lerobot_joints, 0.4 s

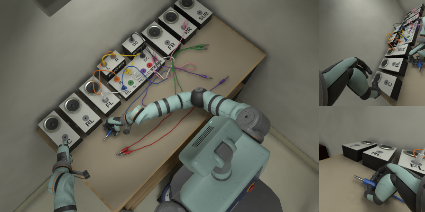R joints 64 17 -54 82 47 -56 89, 562 137 11, -10 61 -79, 99 17 0, 2, tips 15 28 90, 16 49 92, 5 37 54. L joints 97 102 -81 113 111 -37 13, 557 315 231, 23 -12 -97, -84 47 -26, 12, tips 14 -22 90, 14 -57 91, 6 -37 62. Torso joints 160. Base. Camera 135 244 1421, 23 -24 -94, -73 -68 0
{"right_j1.pos": 64.2, "right_j2.pos": 16.9, "right_j3.pos": -53.8, "right_j4.pos": 81.8, "right_j5.pos": 47.4, "right_j6.pos": -55.6, "right_j7.pos": 89.0, "right_grip.pos": 3, "right_thumb_x.pos": 15.0, "right_thumb_y.pos": 27.8, "right_thumb_z.pos": 90.2, "right_index_x.pos": 15.5, "right_index_y.pos": 48.8, "right_index_z.pos": 91.5, "right_middle_x.pos": 5.2, "right_middle_y.pos": 36.8, "right_middle_z.pos": 54.1, "left_j1.pos": 96.9, "left_j2.pos": 102.3, "left_j3.pos": -81.5, "left_j4.pos": 112.8, "left_j5.pos": 111.0, "left_j6.pos": -36.8, "left_j7.pos": 13.0, "left_grip.pos": 15, "left_thumb_x.pos": 14.4, "left_thumb_y.pos": -21.9, "left_thumb_z.pos": 90.2, "left_index_x.pos": 14.3, "left_index_y.pos": -56.6, "left_index_z.pos": 91.3, "left_middle_x.pos": 5.5, "left_middle_y.pos": -36.9, "left_middle_z.pos": 61.8, "t1.pos": 159.9, "forward.pos": 0.0, "left.pos": 0.0, "turn_left.pos": 0.0}

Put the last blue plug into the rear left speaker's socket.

{"right_j1.pos": 71.8, "right_j2.pos": 18.4, "right_j3.pos": -55.0, "right_j4.pos": 82.8, "right_j5.pos": 57.0, "right_j6.pos": -64.0, "right_j7.pos": 87.9, "right_grip.pos": 0, "right_thumb_x.pos": 16.1, "right_thumb_y.pos": 37.0, "right_thumb_z.pos": 86.0, "right_index_x.pos": 17.3, "right_index_y.pos": 39.1, "right_index_z.pos": 86.1, "right_middle_x.pos": 5.2, "right_middle_y.pos": 37.8, "right_middle_z.pos": 52.3, "left_j1.pos": 96.8, "left_j2.pos": 102.2, "left_j3.pos": -81.6, "left_j4.pos": 112.7, "left_j5.pos": 111.0, "left_j6.pos": -36.6, "left_j7.pos": 12.9, "left_grip.pos": 15, "left_thumb_x.pos": 14.4, "left_thumb_y.pos": -21.4, "left_thumb_z.pos": 90.1, "left_index_x.pos": 14.2, "left_index_y.pos": -56.4, "left_index_z.pos": 91.3, "left_middle_x.pos": 5.5, "left_middle_y.pos": -36.5, "left_middle_z.pos": 61.6, "t1.pos": 160.6, "forward.pos": -0.1, "left.pos": 0.1, "turn_left.pos": 0.0}
